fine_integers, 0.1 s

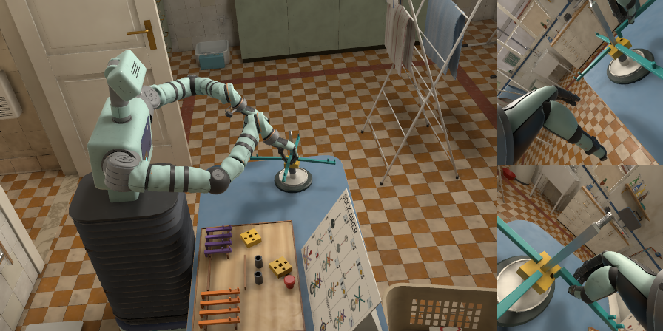R 626 10 144, 4 -4 -100, 97 -24 5, 7, tips 13 29 104, 19 49 105, 5 49 105. L 505 242 150, 0 0 -100, -100 0 0, 81, tips 13 10 103, 18 -89 104, 3 -90 105. Base. Camera 556 -1429 1256, -5 79 -61, 99 -2 -10
62581,957,14438,24310,19047,148,692,1281,2931,10373,1920,4890,10511,546,4877,10489,50541,24232,14961,22206,-22183,-19,8060,1268,1031,10332,1783,-8903,10426,345,-8952,10525,0,0,0

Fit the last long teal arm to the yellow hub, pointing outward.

62673,1183,14359,24257,19064,242,0,1399,4343,9843,1839,4139,10234,502,4148,10168,50545,24232,14965,22209,-22193,-25,8060,1267,1031,10332,1784,-8903,10426,345,-8952,10525,2,-7,0
